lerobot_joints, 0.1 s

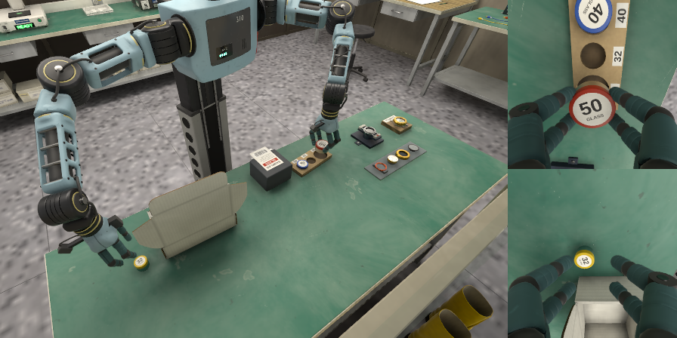R joints 96 95 -127 69 -65 63 -18, 310 -626 91, 7 19 -98, -96 30 -1, 42, tips 19 -29 131, 19 29 131, -19 29 131, -19 -29 131. L joints 90 32 -122 94 87 -58 55, 460 138 73, 0 0 -100, -99 14 0, 37, tips 18 26 131, 19 -27 131, -19 -27 131, -19 27 131. Torso joints 780. Base. Camera 819 -651 752, -48 52 -70, 74 67 -1
{"right_j1.pos": 96.0, "right_j2.pos": 95.0, "right_j3.pos": -127.0, "right_j4.pos": 68.9, "right_j5.pos": -65.4, "right_j6.pos": 63.2, "right_j7.pos": -18.0, "right_grip.pos": 38, "right_thumb_x.pos": 19.0, "right_thumb_y.pos": -29.2, "right_thumb_z.pos": 131.4, "right_index_x.pos": 18.6, "right_index_y.pos": 29.2, "right_index_z.pos": 131.0, "right_middle_x.pos": -18.6, "right_middle_y.pos": 29.3, "right_middle_z.pos": 131.0, "right_ring_x.pos": -18.6, "right_ring_y.pos": -29.3, "right_ring_z.pos": 131.0, "left_j1.pos": 90.2, "left_j2.pos": 31.7, "left_j3.pos": -121.7, "left_j4.pos": 94.5, "left_j5.pos": 87.3, "left_j6.pos": -58.1, "left_j7.pos": 55.3, "left_grip.pos": 33, "left_thumb_x.pos": 18.5, "left_thumb_y.pos": 26.3, "left_thumb_z.pos": 130.7, "left_index_x.pos": 18.6, "left_index_y.pos": -26.5, "left_index_z.pos": 130.9, "left_middle_x.pos": -18.6, "left_middle_y.pos": -26.8, "left_middle_z.pos": 131.0, "left_ring_x.pos": -18.6, "left_ring_y.pos": 26.9, "left_ring_z.pos": 130.7, "t1.pos": 780.3, "forward.pos": 0.0, "left.pos": 0.0, "turn_left.pos": 0.0}

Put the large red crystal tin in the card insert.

{"right_j1.pos": 94.2, "right_j2.pos": 91.1, "right_j3.pos": -130.1, "right_j4.pos": 64.6, "right_j5.pos": -60.4, "right_j6.pos": 59.7, "right_j7.pos": -20.7, "right_grip.pos": 38, "right_thumb_x.pos": 19.0, "right_thumb_y.pos": -29.1, "right_thumb_z.pos": 131.4, "right_index_x.pos": 18.6, "right_index_y.pos": 29.1, "right_index_z.pos": 131.0, "right_middle_x.pos": -18.6, "right_middle_y.pos": 29.2, "right_middle_z.pos": 131.0, "right_ring_x.pos": -18.6, "right_ring_y.pos": -29.1, "right_ring_z.pos": 131.0, "left_j1.pos": 90.3, "left_j2.pos": 31.8, "left_j3.pos": -121.6, "left_j4.pos": 94.6, "left_j5.pos": 87.3, "left_j6.pos": -58.3, "left_j7.pos": 55.8, "left_grip.pos": 19, "left_thumb_x.pos": 18.6, "left_thumb_y.pos": 16.2, "left_thumb_z.pos": 128.0, "left_index_x.pos": 19.6, "left_index_y.pos": -9.8, "left_index_z.pos": 126.0, "left_middle_x.pos": -17.6, "left_middle_y.pos": -9.8, "left_middle_z.pos": 126.0, "left_ring_x.pos": -17.6, "left_ring_y.pos": 10.8, "left_ring_z.pos": 125.8, "t1.pos": 780.4, "forward.pos": 0.0, "left.pos": 0.0, "turn_left.pos": 0.0}
